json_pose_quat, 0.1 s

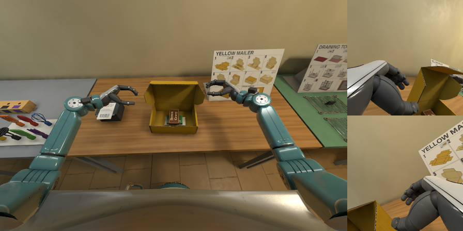R 573 -182 192, 6 98 -21, 100 -6 1, 42, tips 15 18 124, 21 76 125, 4 76 125. L 519 193 187, -4 -93 -37, -98 11 -17, 42, tips 15 -18 125, 21 -75 125, 4 -75 125. Base. Head 0 55. Camera 127 0 593, 58 0 -82, 0 -100 0
{"right": {"position": [0.573, -0.182, 0.192], "rotation": [0.429, -0.565, -0.533, -0.462], "gripper": 0.042, "thumb": [0.015, 0.018, 0.124], "index": [0.021, 0.076, 0.125], "middle": [0.004, 0.076, 0.125]}, "left": {"position": [0.519, 0.193, 0.187], "rotation": [0.368, 0.514, -0.649, 0.423], "gripper": 0.042, "thumb": [0.015, -0.018, 0.125], "index": [0.021, -0.075, 0.125], "middle": [0.004, -0.075, 0.125]}, "base": [0.000, 0.000, 0.000], "head": [-0.001, 0.956]}

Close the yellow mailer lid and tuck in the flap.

{"right": {"rotation": [0.428, -0.565, -0.533, -0.462], "thumb": [0.015, 0.019, 0.124], "middle": [0.004, 0.075, 0.126]}, "left": {"position": [0.551, 0.189, 0.190], "rotation": [0.409, 0.543, -0.583, 0.444], "gripper": 0.041, "thumb": [0.015, -0.018, 0.124], "middle": [0.004, -0.076, 0.125]}}
